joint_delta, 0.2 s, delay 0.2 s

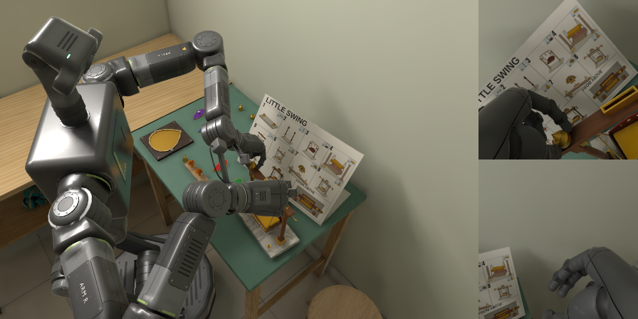R joints 105 73 -81 131 -112 61 -92, 442 -201 433, 29 50 -82, 95 -22 20, 22, tips 15 28 125, 24 65 126, 7 65 125, -10 40 66, -22 39 60. L joints 97 17 -99 112 -119 100 -61, 429 25 249, 0 -1 -100, -91 -42 1, 0, tips 2 -40 124, 28 -61 125, 7 -44 69, -10 -40 62, -21 -41 56. Torso joints 354. Base. Camera 297 -648 1110, 9 63 -77, 99 -13 0

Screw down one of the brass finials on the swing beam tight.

R500500500500500500500501t500499500i500500500m500500500r500500500l500500500 L500500500500500500500511t511510500i490491500m500500499r500500500l500500500 B500500500
